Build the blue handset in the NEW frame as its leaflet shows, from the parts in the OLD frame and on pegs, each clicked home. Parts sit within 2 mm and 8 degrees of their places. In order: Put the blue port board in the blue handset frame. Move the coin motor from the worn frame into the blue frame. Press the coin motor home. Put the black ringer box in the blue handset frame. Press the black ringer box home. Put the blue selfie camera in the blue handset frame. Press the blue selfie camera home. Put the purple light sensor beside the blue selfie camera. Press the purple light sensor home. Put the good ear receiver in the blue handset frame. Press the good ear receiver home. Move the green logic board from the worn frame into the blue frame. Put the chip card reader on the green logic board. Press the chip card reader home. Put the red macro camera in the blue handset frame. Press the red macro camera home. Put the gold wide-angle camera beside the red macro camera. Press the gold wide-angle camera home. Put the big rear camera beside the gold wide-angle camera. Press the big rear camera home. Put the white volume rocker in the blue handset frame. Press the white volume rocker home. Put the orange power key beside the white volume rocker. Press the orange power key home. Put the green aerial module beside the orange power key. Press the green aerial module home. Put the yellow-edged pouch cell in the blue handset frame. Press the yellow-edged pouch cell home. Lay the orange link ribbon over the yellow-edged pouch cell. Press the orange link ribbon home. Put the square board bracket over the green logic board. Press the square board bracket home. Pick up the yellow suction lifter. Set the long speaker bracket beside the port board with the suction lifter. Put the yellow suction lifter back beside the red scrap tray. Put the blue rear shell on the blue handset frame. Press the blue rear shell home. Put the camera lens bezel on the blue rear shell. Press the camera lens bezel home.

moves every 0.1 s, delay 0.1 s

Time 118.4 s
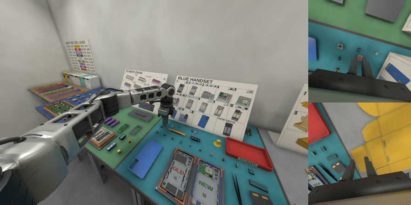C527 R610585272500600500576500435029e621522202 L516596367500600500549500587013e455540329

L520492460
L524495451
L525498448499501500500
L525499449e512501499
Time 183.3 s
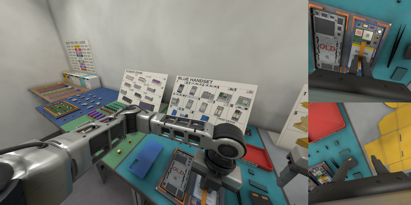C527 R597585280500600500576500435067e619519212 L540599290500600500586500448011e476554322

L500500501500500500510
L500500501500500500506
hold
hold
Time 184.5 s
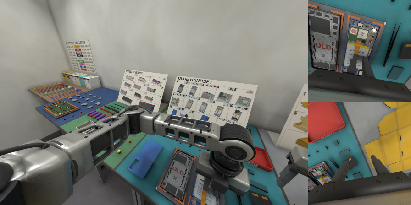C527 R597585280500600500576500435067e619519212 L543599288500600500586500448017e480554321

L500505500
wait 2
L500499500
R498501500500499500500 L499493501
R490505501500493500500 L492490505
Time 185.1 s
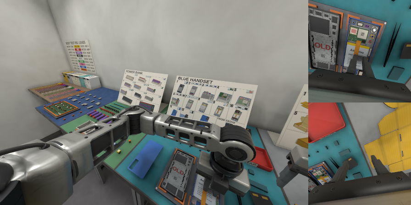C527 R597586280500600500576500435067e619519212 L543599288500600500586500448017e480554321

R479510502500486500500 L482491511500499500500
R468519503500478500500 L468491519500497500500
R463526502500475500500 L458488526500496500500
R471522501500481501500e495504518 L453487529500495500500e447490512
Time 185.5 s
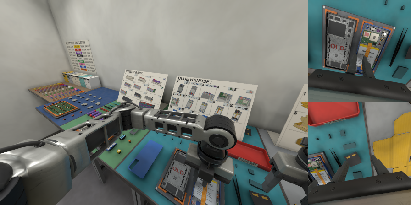C527 R585593281500600500591500459067e617521219 L531594296501600501587500452017e466552326

R484513501500489501500 L453487529500495500500
L453488528500496501500
R499502500500499500500 L453490528500496501500
R500500500 L453491529500495501500
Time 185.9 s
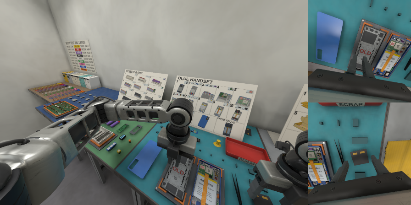C527 R580596281500600500595500468067e617522222 L511589308501600501590500457017e443548328

L454492528500495501500
L458493525500496500500
L465495521500497500500
L477497514
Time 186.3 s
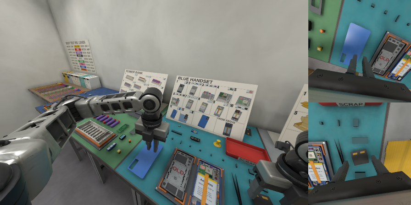C527 R580596281500600500595500468067e617522222 L493586319501600501593500463017e422545323

L489499507500499501500
L496500503
hold
hold
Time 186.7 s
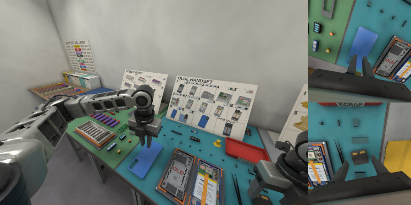C527 R580596281500600500595500468067e617522222 L490585321500600501593500464017e419544321

hold
R501509500
R501516500500499500500
R500515499
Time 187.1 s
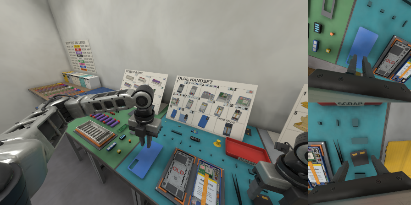C527 R581599281500600500595500468067e617522222 L490585321500600501593500464017e419544322

R500509500
hold
R500501500
hold
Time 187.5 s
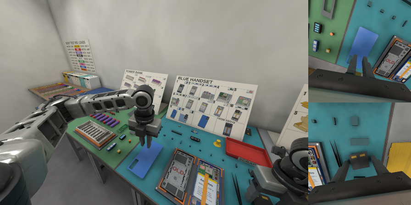C527 R581602281500600500595500469067e617524223 L490585321500600501593500464017e419544322

hold
R500500500500500500480
hold
hold
hold
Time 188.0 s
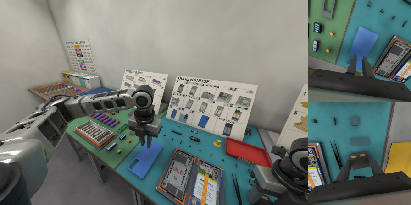C527 R581602281500600500595500469052e617524223 L490585321500600501593500464017e419544322

R500498500
R500491500500500500495
R499483501
R492482505500502500500
R484486512500503500500
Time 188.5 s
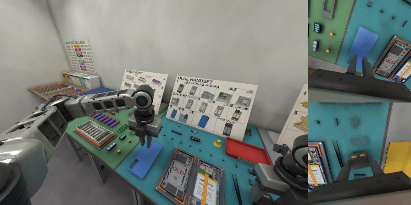C527 R581598281500600500595500469051e617523222 L490585321500600501593500464017e419544322

R472491521500505500500
R462493528500507500500e479493540
R457497530500508500500e474495544
R458499531501508500500e472497541 L500500500
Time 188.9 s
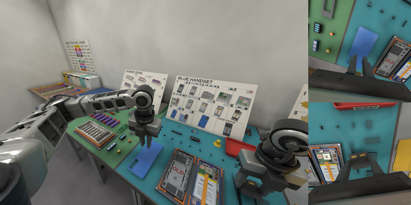C527 R567594291500600500592500461051e608520238 L490585321500600501593500464017e419544322

R460502529501508500500
R463504527500508500500
R472507520500506500500
R482508513
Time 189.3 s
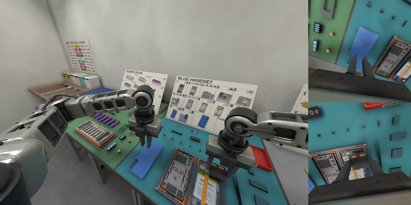C527 R553594302500600500587499451051e599520250 L490586321500600501593500464017e419544322

R492508506501501501500
R498507502
R501506500
R500504500
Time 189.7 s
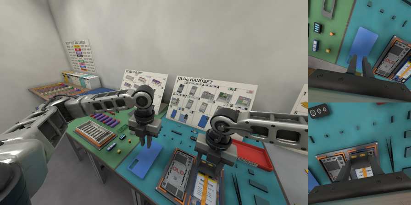C527 R548598305500600500586500449051e595523254 L490586321500600501593500464017e419544322

R500502500
hold
hold
R500500499
R500500499500501500500
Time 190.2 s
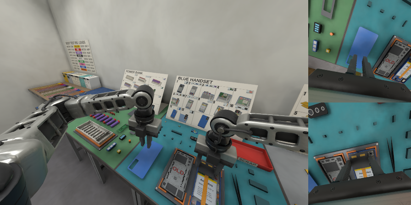C527 R548599305500600500586500449051e595523254 L490586321500600501593500464017e419544322

hold
hold
R500500500500500500510
R500500500500500500506
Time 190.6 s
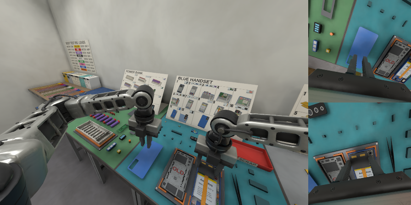C527 R548599305500600500585500448051e595523254 L490586321500600501593500464017e419544322

hold
hold
hold
R500498500
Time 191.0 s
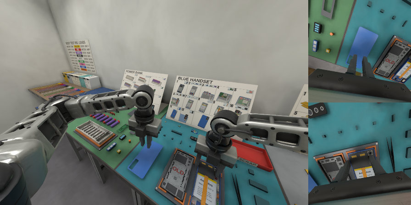C527 R548599305500600500585500448057e595523254 L490586321500600501593500464017e419544322

R501497499
R507498496
R514499492
R517500490
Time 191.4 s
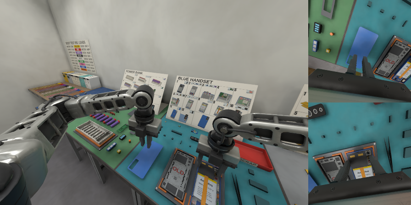C527 R550598304500600500585500448057e596523253 L490586321500600501593500464017e419544321

R516500490500499500500
R510502494
R504504498
R500506500
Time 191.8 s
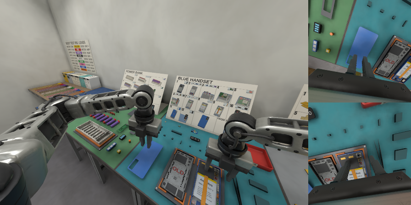C527 R555599301500600501586501449057e601523249 L490586321500600501593500464017e419544322

R500507500
R500509500
R500511499
hold
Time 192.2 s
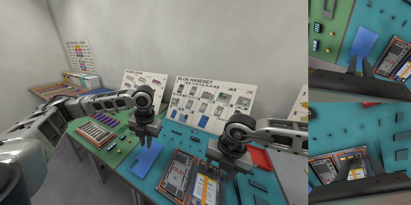C527 R555599301499600501586502449057e601523249 L490586321500600501593500464017e419544322

hold
R500502499
R501494500498501499500
R503486504496505500500
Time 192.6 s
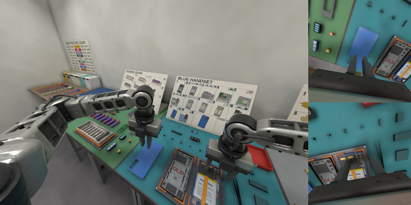C527 R555599301499600501586502449057e602523248 L490586321500600501593500464017e419544321

R506482510494511502500e494492504
R510485519491520506500
R513490525489527510500
R515494527489530512500
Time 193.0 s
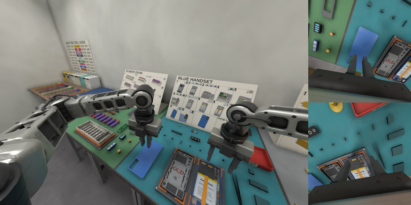C527 R558592306492599492573500431057e600522250 L490585321500600501593500464017e420544322

R515497527490530513500
R515499527492529514500
R515501528494530515500
R516501528496530515500
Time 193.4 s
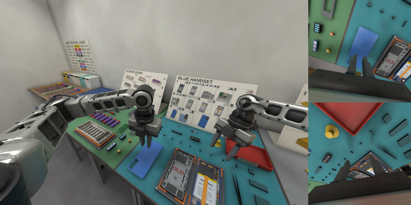C527 R565591318467593487537500407057e596529254 L490585321500600501593500464017e419544322

R516500528498530516500
R516500528499530516500
R516501527501530516500
R513501524502526514500
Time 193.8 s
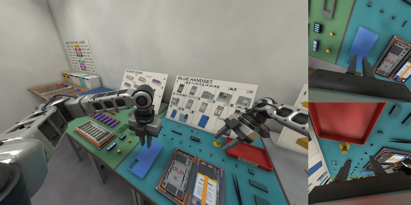C527 R571591330443582504493500400057e594537256 L490585321500600501593500464017e419544322

R512500520503522512500
R508499514503515508500
R504500507502508504500
R501500503
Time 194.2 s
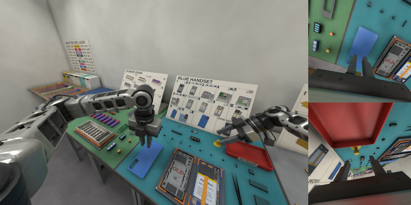C527 R576591337435572525465500406057e597542253 L490585321500600501593500464017e419544322

hold
hold
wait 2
R501509500500500500470
R502517501
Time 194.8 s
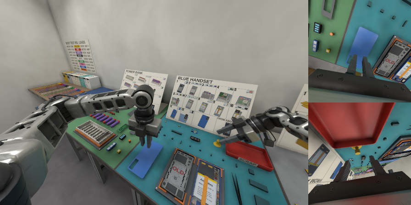C527 R576591337435572525464500407052e597543254 L490585321500600501593500464017e419544322

R501518501
R500513500
R500509500
R500506500
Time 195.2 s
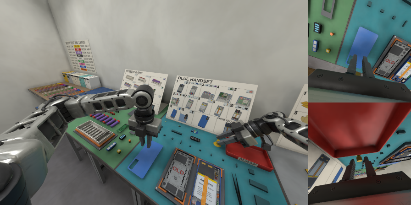C527 R576598338435572525464500407027e595547255 L490585321500600501593500464017e419544322

hold
hold
R501500500
hold
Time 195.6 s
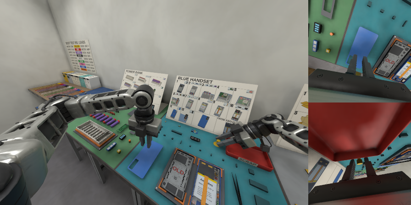C527 R576599338435572525464500407027e595547255 L490585321500600501593500464017e419544322

R500500500500500500472
hold
hold
hold
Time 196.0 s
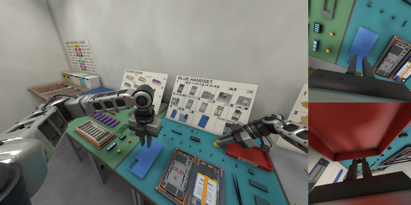C527 R576599338435572525464500407014e595547255 L490585321500600501593500464017e419544322

R500498500
R500489500
R501480500500501500500
R505480499500506500500
R511485497500512500500e524485477
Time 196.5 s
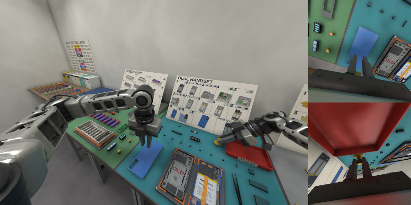C527 R577594338436572526463500407014e598544252 L490585321500600501593500464017e419544322

R521490494500521500500
R527493491500529500500
R530496490500533501500
R530497490500533501500
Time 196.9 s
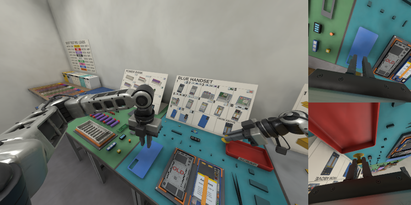C527 R584590335446572543438501421014e609538241 L490585321500600501593500464017e419544322

R529499490500532500500
R529500491500532500500
R528500492500531500500
R526500492499529500500e495458497
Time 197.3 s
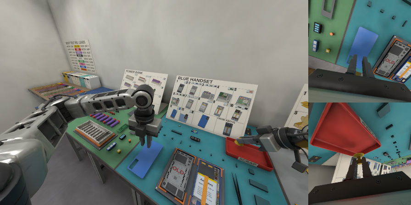C527 R598590331475572565407500464014e616527226 L490585321500600501593500464017e419544322

R522500493499525500500
R517500495500520500500
R515501495500516500500e484469512
R515500499500513501500e490485509
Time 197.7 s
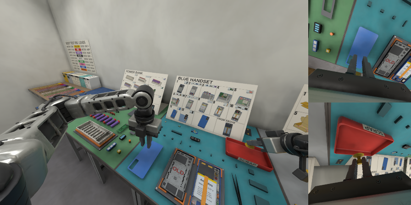C527 R606590328496572569400501493014e612513228 L490586321500600501593500464017e419544322

R514500507500510501500e498502505
R516500518500506500500e504519506
R521500530e507536509
R525500538500501500500e503544516
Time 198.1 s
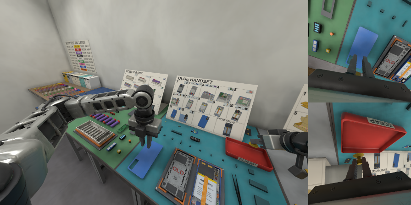C527 R613590333506572569400500508014e611517233 L490585321500600501593500464017e419544322

R526501540e494542526
R524500539e485535532
R521501536e479533534
R516502528
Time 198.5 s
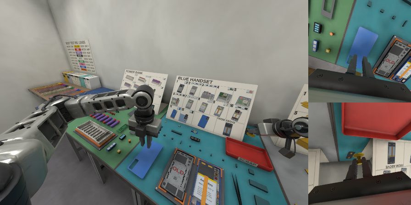C527 R624590349506572569400500508014e606533245 L490585321500600501593500464017e419544322

R510504517
R505503509
hold
R500501501
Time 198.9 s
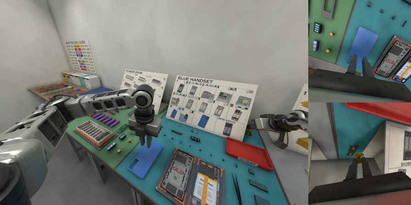C527 R628591356506572569400500508014e601538251 L490585321500600501593500464017e419544322

hold
hold
hold
R507507503500505500500
R513514506500508500500
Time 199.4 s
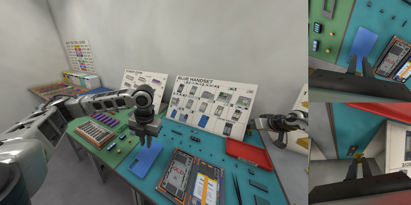C527 R628591356506572569400500509014e600539252 L490585321500600501593500464017e419544322

R509517505500506500500
R504513502
R501509500500501500500
R500508500
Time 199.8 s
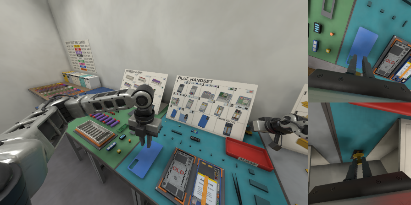C527 R631597357511572569401500516014e595544256 L490585321500600501593500464017e419544322

R500506500
R499504500
R499504500
hold
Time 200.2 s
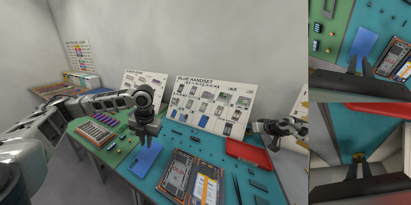C527 R631599357512572569401500517014e594545256 L490585321500600501593500464017e420544322

hold
R499502500
R499492500
R499479499
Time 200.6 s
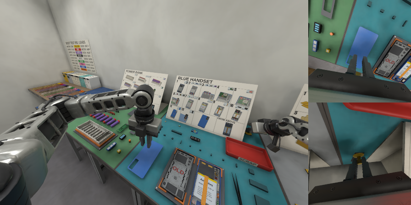C527 R631599357512572569401500517014e594545256 L490585321500600501593500464017e419544322

R496476492
R491483483
R485491474
R481494468
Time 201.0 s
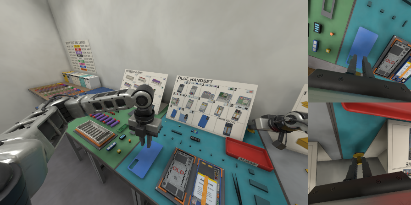C527 R628590351512572569401501517014e605532245 L490585321500600501593500464017e419544322

R477498462e521469466
R474500458e520478463
R473500458e520493462
R476499463e517501464
